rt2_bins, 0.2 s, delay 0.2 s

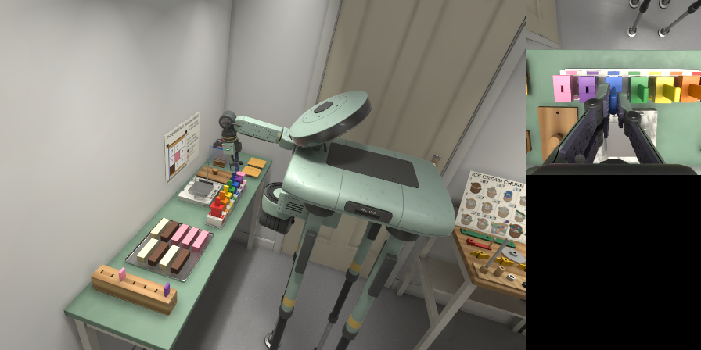R 511 -316 181, -21 -1 -98, -1 100 -1, 8. Base. Camera 139 878 947, 16 -83 -53, -95 -27 14

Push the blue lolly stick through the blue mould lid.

0 128 128 115 128 128 128 255 128 128 128
